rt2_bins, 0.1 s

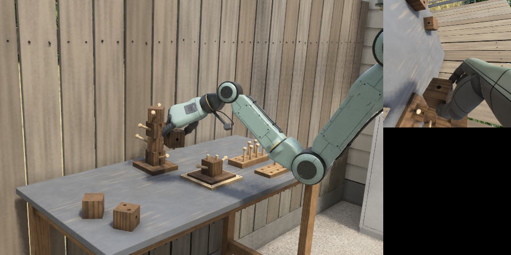R 687 287 196, 73 -11 -68, 17 99 1, 34, tips 20 19 149, 20 90 150, 8 54 76, -13 51 67. Camera -493 1048 569, 79 -56 -24, -57 -82 4

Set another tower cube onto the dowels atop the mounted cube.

0 125 110 127 128 128 116 213 128 128 128 128 128 128 128 128 128 128 128 128
